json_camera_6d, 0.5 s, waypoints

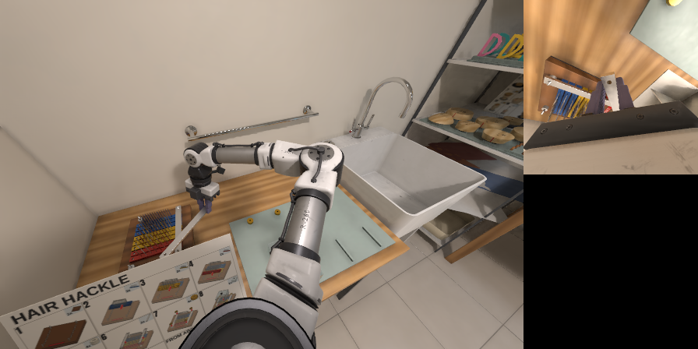R -213 127 658, -7 84 53, 91 28 -32, 21. Base. Camera 1419, 0 -75 -66
{"arm": {"position": [-0.213, 0.127, 0.658], "rotation": [0.419, -0.459, 0.783, 0.905, 0.281, -0.319], "gripper": 0.021}, "base": [0.000, 0.000, 0.000]}

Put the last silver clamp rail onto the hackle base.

{"arm": {"position": [-0.418, 0.129, 0.656], "rotation": [-0.085, -0.522, 0.849, 0.996, -0.053, 0.068], "gripper": 0.000}, "base": [0.000, 0.000, 0.000]}
